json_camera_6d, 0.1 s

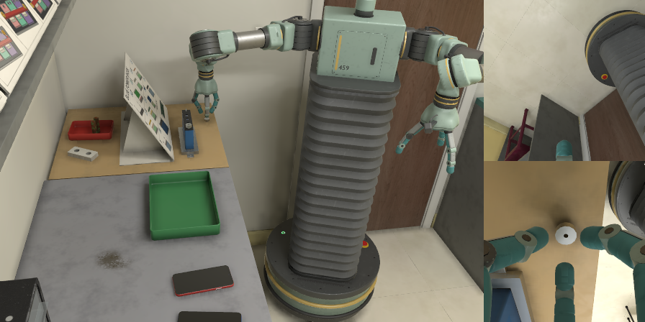R -146 -204 1925, -3 84 54, 93 22 -29, 32, tips 0 -24 147, 21 12 147, -20 12 147. L 522 -22 1298, -3 84 55, -98 -12 13, 142, tips 0 82 147, 71 -41 147, -71 -41 147. Base. Camera 929, 3 -84 -54
{"right": {"position": [-0.146, -0.204, 1.925], "rotation": [0.369, -0.494, 0.787, 0.929, 0.225, -0.294], "gripper": 0.032, "thumb": [0.000, -0.024, 0.147], "index": [0.021, 0.012, 0.147], "middle": [-0.020, 0.012, 0.147]}, "left": {"position": [0.522, -0.022, 1.298], "rotation": [-0.175, 0.533, -0.828, -0.984, -0.123, 0.129], "gripper": 0.142, "thumb": [0.000, 0.082, 0.147], "index": [0.071, -0.041, 0.147], "middle": [-0.071, -0.041, 0.147]}, "base": [0.000, 0.000, 0.000]}

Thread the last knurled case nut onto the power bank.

{"right": {"position": [-0.146, -0.201, 1.927], "rotation": [0.370, -0.494, 0.787, 0.928, 0.226, -0.295], "gripper": 0.032, "thumb": [0.000, -0.024, 0.147], "index": [0.020, 0.011, 0.147], "middle": [-0.020, 0.012, 0.147]}, "left": {"position": [0.522, -0.023, 1.298], "rotation": [-0.175, 0.533, -0.828, -0.984, -0.123, 0.128], "gripper": 0.142, "thumb": [0.000, 0.082, 0.147], "index": [0.071, -0.041, 0.147], "middle": [-0.071, -0.041, 0.147]}, "base": [0.000, 0.000, 0.000]}
